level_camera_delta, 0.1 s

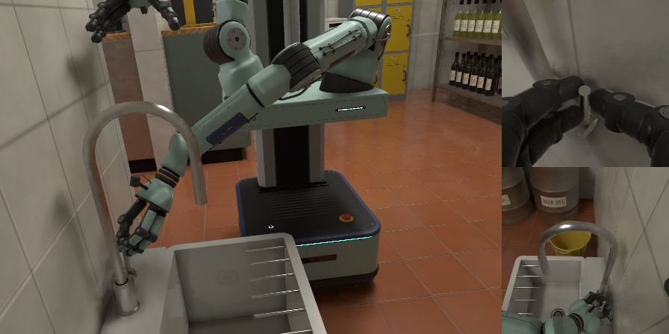R -267 8 890, 4 56 -83, -100 1 -4, 152, tips 0 -92 177, 15 90 178, -15 90 178. L -347 499 751, -53 64 -56, -73 0 68, 3, tips 0 15 176, 15 -10 178, -15 -12 178. Camera 957, -3 39 92, 100 8 0

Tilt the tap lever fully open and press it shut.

R500500500 L500500500500500500497t500484493i500512495m500512495
